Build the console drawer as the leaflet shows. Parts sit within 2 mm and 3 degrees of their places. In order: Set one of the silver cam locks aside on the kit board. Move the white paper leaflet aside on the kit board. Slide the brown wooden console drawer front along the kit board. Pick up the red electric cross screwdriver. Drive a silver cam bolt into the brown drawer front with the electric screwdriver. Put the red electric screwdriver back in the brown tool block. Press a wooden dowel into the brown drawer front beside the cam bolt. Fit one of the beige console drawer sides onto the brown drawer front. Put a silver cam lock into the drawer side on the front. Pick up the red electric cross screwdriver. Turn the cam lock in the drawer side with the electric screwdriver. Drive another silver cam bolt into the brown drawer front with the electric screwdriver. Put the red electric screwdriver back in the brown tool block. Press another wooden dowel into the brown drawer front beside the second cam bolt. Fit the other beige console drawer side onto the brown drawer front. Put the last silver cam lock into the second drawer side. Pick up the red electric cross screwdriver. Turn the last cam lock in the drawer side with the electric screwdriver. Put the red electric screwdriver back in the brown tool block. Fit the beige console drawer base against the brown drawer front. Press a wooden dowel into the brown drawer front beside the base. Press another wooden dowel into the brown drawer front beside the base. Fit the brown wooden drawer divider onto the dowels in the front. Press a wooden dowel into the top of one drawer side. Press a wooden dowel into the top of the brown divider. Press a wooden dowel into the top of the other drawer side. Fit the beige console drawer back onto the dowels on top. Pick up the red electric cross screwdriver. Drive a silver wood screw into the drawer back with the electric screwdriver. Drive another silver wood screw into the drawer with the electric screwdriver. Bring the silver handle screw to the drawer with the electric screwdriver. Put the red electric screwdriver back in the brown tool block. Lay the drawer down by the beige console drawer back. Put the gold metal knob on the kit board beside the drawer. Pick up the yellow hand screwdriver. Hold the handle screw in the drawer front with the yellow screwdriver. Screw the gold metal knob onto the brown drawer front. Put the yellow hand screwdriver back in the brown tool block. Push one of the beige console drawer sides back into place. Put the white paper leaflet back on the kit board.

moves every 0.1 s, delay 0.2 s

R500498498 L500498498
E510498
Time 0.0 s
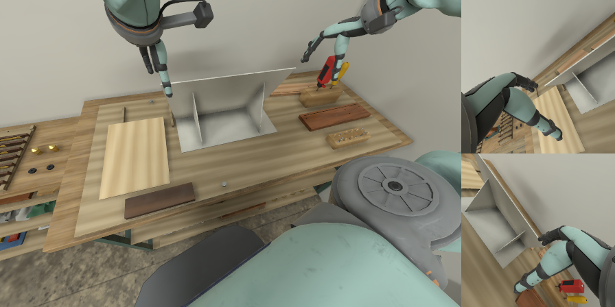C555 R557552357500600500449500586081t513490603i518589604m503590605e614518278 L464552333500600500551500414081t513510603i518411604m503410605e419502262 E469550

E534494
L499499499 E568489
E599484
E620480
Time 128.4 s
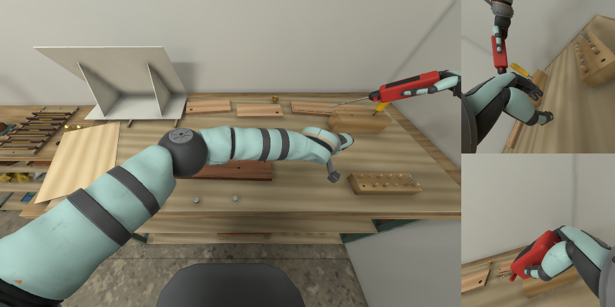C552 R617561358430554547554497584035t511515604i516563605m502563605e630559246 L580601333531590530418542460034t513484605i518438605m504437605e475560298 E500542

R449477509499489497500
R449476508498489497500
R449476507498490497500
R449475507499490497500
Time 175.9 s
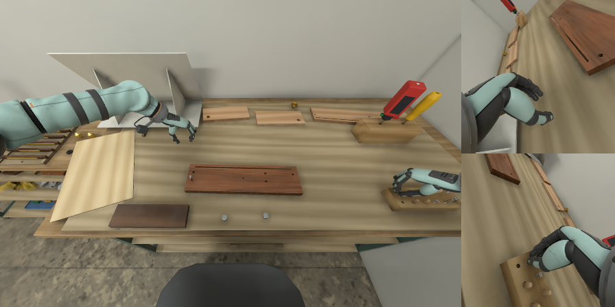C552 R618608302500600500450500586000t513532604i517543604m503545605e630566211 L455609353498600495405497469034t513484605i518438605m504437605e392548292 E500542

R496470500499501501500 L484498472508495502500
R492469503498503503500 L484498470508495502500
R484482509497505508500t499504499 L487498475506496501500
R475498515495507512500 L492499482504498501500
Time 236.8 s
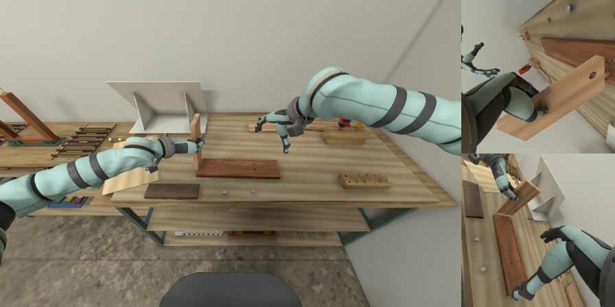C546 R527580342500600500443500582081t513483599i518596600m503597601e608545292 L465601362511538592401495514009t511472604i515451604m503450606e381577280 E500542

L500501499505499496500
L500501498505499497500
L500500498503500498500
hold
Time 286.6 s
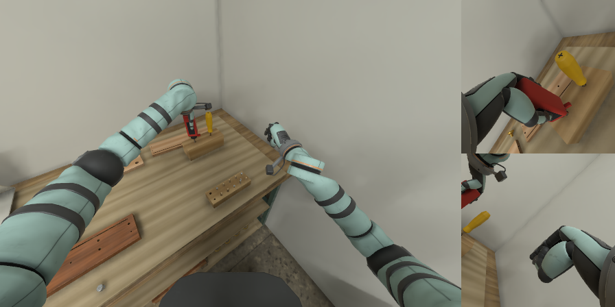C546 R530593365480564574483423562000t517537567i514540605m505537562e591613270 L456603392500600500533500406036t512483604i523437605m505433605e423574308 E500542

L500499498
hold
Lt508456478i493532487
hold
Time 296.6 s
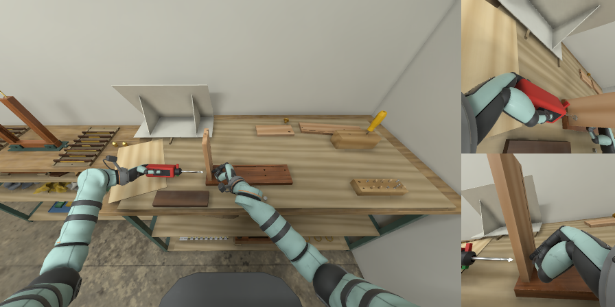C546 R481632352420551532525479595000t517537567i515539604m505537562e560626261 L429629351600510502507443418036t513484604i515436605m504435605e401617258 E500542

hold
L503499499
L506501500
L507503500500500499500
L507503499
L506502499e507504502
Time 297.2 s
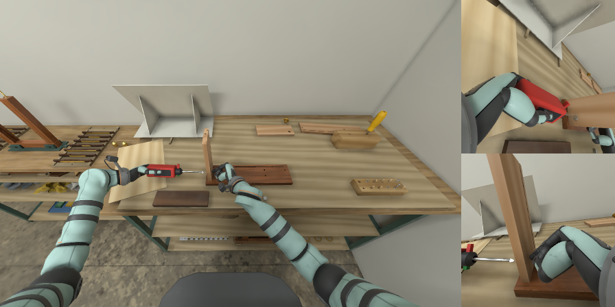C546 R481631352420551532525479595000t517537567i515539604m505537562e560626261 L430630352600509502507443418036t513484604i515436605m504435605e403617258 E500542

hold
hold
hold
L503497498
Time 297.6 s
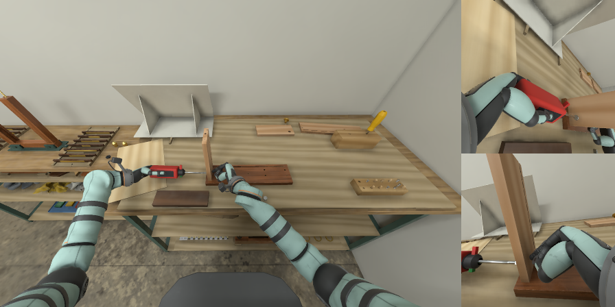C546 R481631352420551532525479595000t517537567i515539604m505537562e560626261 L432631352600509502506443418036t513484604i515436605m504435605e404618258 E500542

L504497498
hold
L502498499
hold
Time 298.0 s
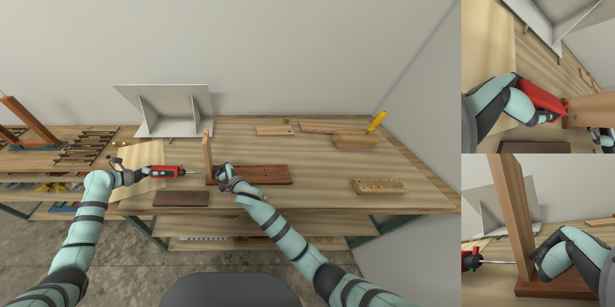C546 R481631352420551532525479595000t518537567i515539604m505537562e560626261 L433631352600509502507443418036t513484604i515436605m504435605e404618258 E500542

hold
L501498499
L501499500
hold
hold
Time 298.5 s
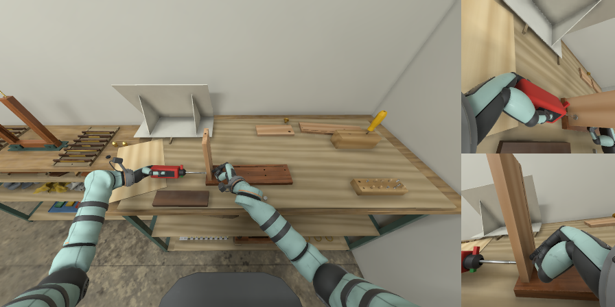C546 R481631352420551532525479595000t517537567i515539604m505537562e560626261 L433631352600509502506443418036t513484604i515436605m504435605e405618258 E500542

L501498500
L501499500
hold
Lt504456478m499518494
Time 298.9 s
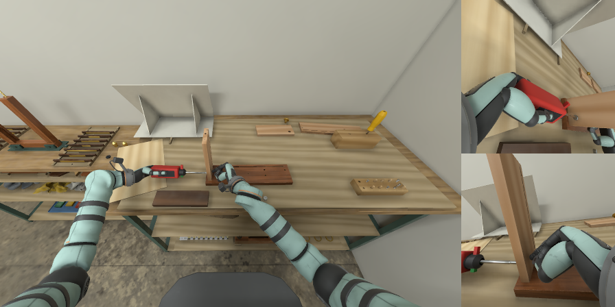C546 R481631352420551532525479595000t517537567i515539604m505537562e560626261 L433631352600508501506443418036t513484604i515436605m504435605e405618259 E500542

hold
hold
L501498499500499502500
L501497498500498504500
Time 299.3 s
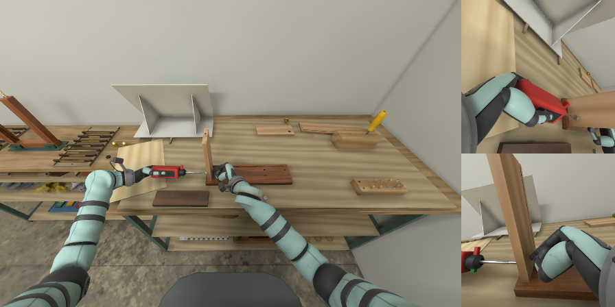C546 R481631352420551532525479595000t517537567i515539604m505537562e560626262 L433631352600508501506443418036t513484604i515436605m502435605e405618259 E500542

hold
hold
hold
L501500499
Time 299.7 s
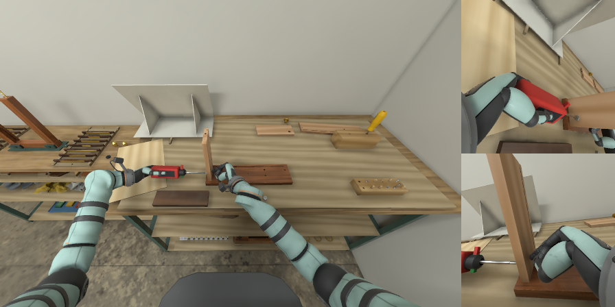C546 R481631352420551532525479595000t517537567i515539604m505537562e560626262 L433631352599510503508443418036t513484604i515436605m502435605e404618258 E500542

L501501499
hold
hold
hold
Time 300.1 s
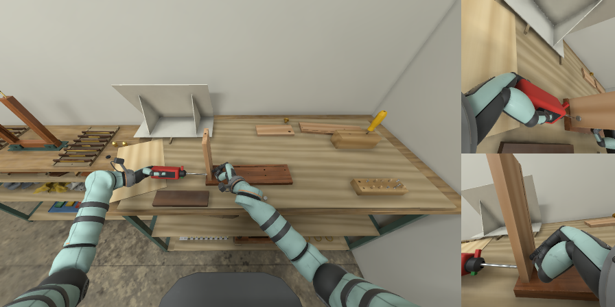C546 R481631352420551532525479595000t517537567i515539604m505537562e560626261 L433632352599511503509443418036t512484604i515436605m502435605e405619258 E500542

L500495499
L500492499
hold
Lt504456478m502517494
hold
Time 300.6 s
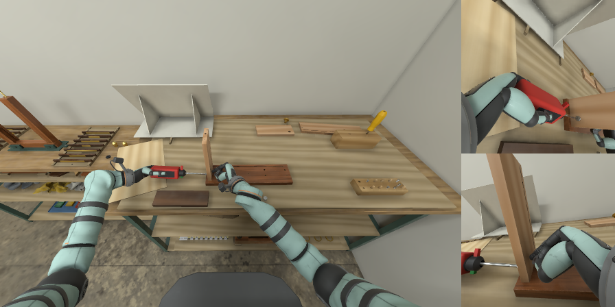C546 R481631352420551532525479595000t517537567i515539604m505537562e560626261 L433631352599511503509443418036t512484604i515436605m502435605e404618258 E500542

hold
L500497498
hold
L500498499
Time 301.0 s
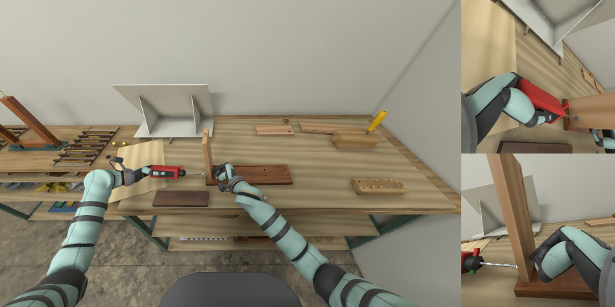C546 R481631352420551532525479595000t517537567i515539604m505537562e560626261 L433631352599511503509443418036t511484604i515436605m502434605e404618258 E500542

L500498499
hold
hold
L502495499
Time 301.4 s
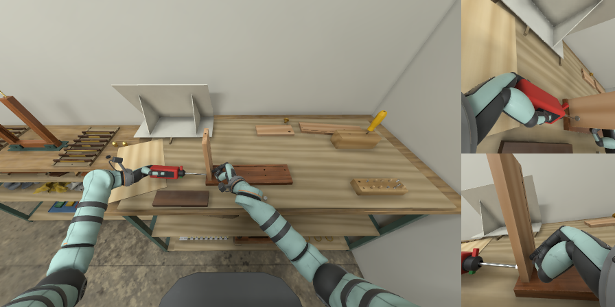C546 R481631352420551532525479595000t517537567i515539604m505537562e560626261 L432631352599511503509443418036t511484604i515436605m502434605e404618258 E500542

L502493500
L502493500
L502493500
hold
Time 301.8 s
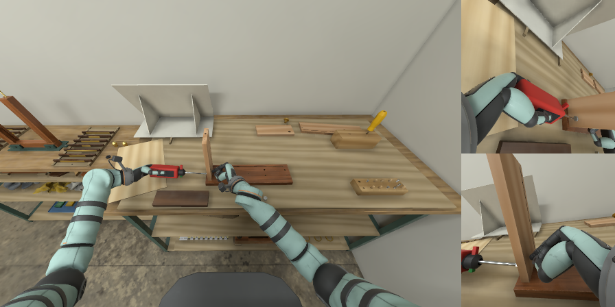C546 R481631352420551532525479595000t517537567i515539604m505537562e560626261 L432629352599511503509443418036t511484604i515436605m502434605e404618258 E500542

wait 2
L502497499
L504497499
L504498498
L504498498
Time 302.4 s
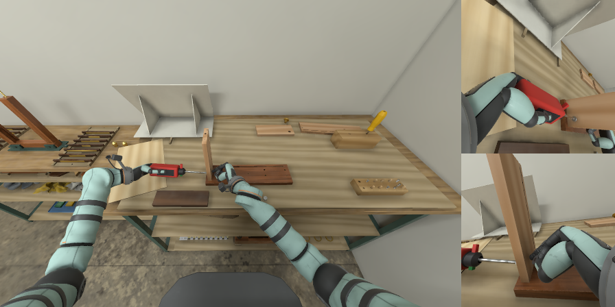C546 R481631352420551532525479595000t517537567i515539604m505537562e560626261 L433628352599511503509443418036t511484604i515436605m502434605e403618258 E500542

L504497499
L504497499
L505498499
L506498499
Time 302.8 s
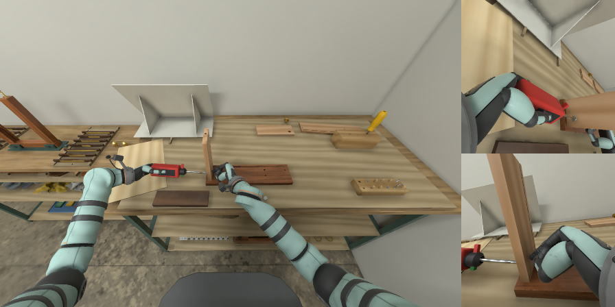C546 R482631352420551532525479595000t517537567i515539604m505537562e560626261 L434628352599511503509443418036t510483604i515436605m502434605e404618258 E500542

L506497499
L506498499
hold
hold
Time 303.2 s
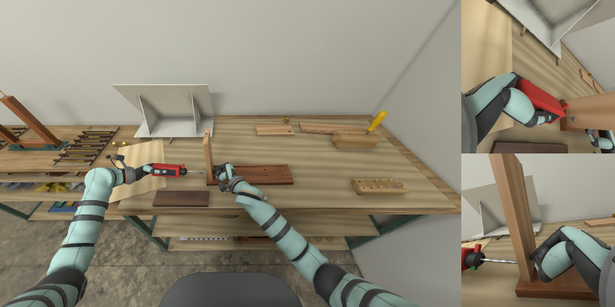C546 R482631352420551532525479595000t517537567i515539604m505537562e561626261 L435628352599511503509443418036t510483604i515436605m502434605e404618258 E500542

Ri500502501
hold
hold
L503498498
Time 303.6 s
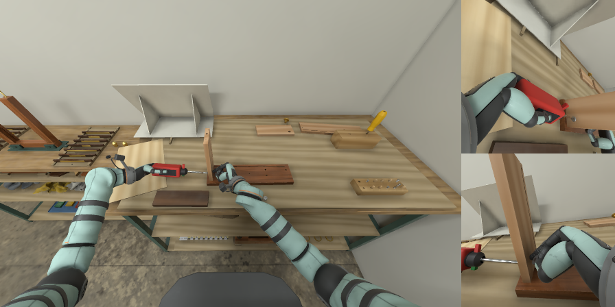C546 R482631352421551532525479595000t517537567i515540604m505537562e560626261 L435628352599511503509443418036t510483604i515436605m502434605e404618258 E500542

Ri499501500 L504498498
L505498499
hold
Ri499502501
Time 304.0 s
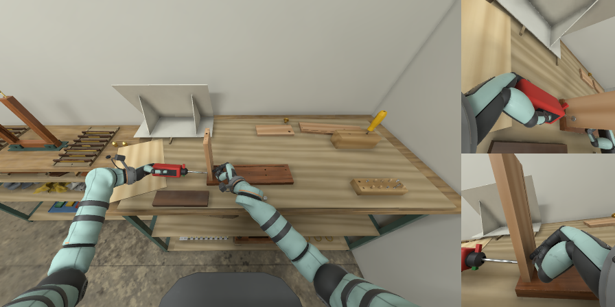C546 R482631352421551532525479595000t517537567i514540605m505537562e560626261 L435628352599512504510443418036t510483604i515436605m502434605e404618258 E500542

Ri499503501 L505498499
Ri499502501
Ri500501500
Ri500499500 L505498499
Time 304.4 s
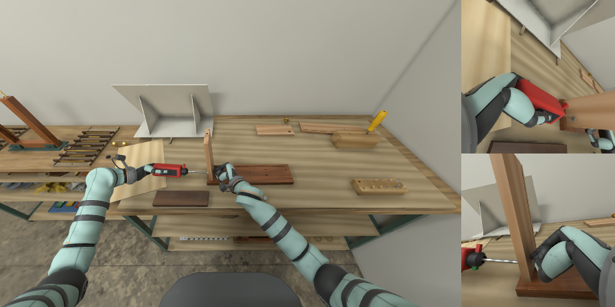C546 R482631352421551532525479595000t517537567i514541605m505537562e561626261 L435628352599512504510443418036t510483604i515436605m502434605e404618258 E500542

hold
L505498498
L506498498
Ri500499500
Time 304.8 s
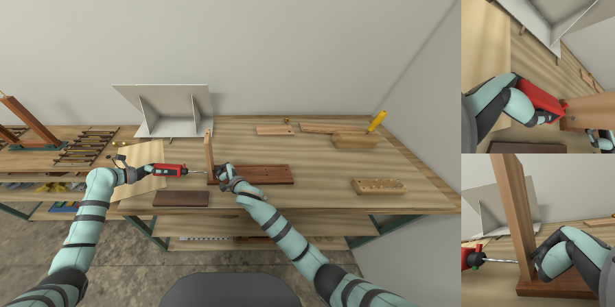C546 R482631352421551532525479595000t517537567i514541605m505537562e561626261 L436628352599512504510443418036t510483604i515436605m502434605e404618258 E500542

L505498499
hold
hold
L505498498
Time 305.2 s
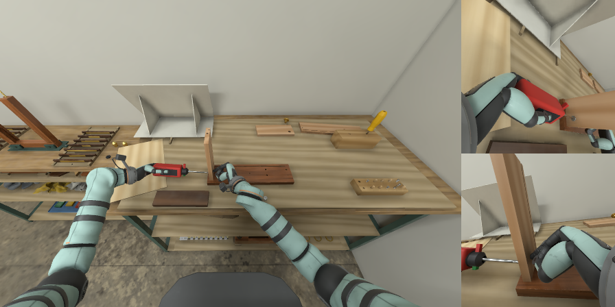C546 R482631352421551533525479594000t517537567i514541605m505537562e561626261 L436628352599512504510443418036t510483604i515436605m502434605e404618258 E500542

Lt507457478i502533487m501517495
L506498499
L506498499
Li499531489
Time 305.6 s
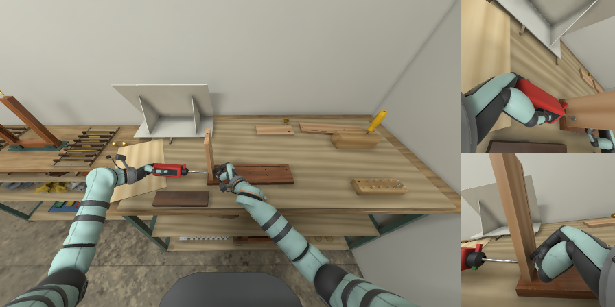C546 R482631352421551532525479594000t517537567i514540605m505537562e561626261 L436628352599512504510443419036t511483604i516436605m502434605e404618258 E500542

hold
hold
L505498498i504534486m502516495
hold
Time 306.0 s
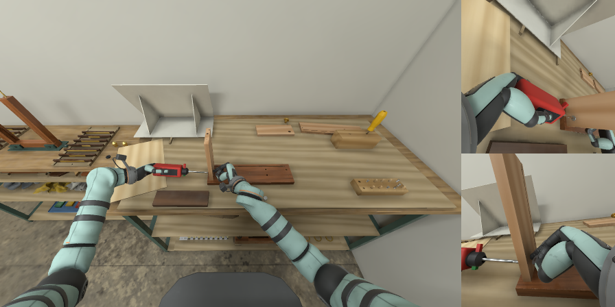C546 R482631352421552533525479594000t517537567i514541605m505537562e561626261 L436628352599512504510443419035t512483604i512436605m501435605e404618258 E500542

Ri500498499
Lt503456478i500531488
Ri500499500
hold
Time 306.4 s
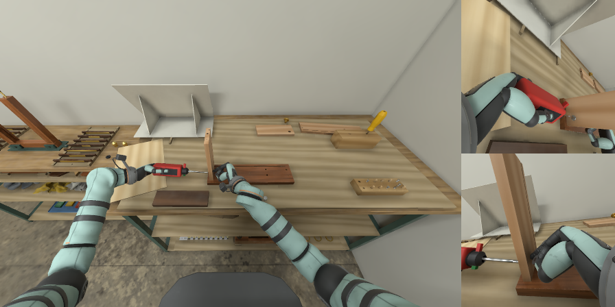C546 R482631352421552533525479594000t517537567i514541605m505537562e561626261 L436629352599512504510443419035t514484604i518436605m502435605e404618257 E500542

L505498499t503456478i503534487
hold
R498496499 L503498499
R504486499 L497498499501500499500i499531488
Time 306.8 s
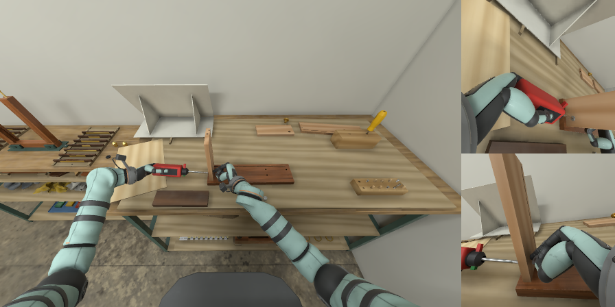C546 R482631352421552533525479594000t517537567i514540605m505537562e561626261 L436628352599512504510443419035t513483604i514436605m500435604e404618258 E500542

R511475499500499500500i500499499e517494511 L490496498
R520471498499498496500e530489519 L487489498i497529490m500518495
R526473496498496492500i500501500 L487480498
R526481494498494488500i500501501 L488467498
